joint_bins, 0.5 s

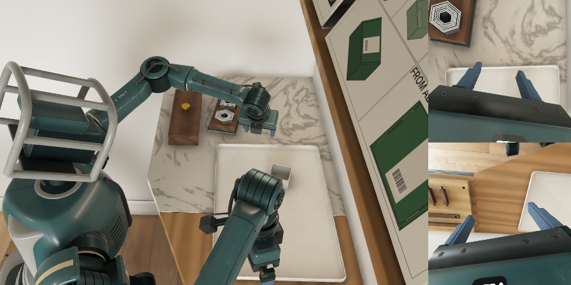R joints 144 57 -108 99 -56 113 -136, 370 -300 247, 0 0 -100, 0 100 0, 110. L joints 113 29 -112 74 83 -91 -79, 604 272 84, 25 42 -87, 86 -51 0, 71. Torso joints 266. Base. Camera 162 -763 986, 21 73 -65, 96 -27 0

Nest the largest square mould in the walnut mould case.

128 128 128 128 128 128 128 255 115 65 137 82 136 120 138 165 128 128 128 128
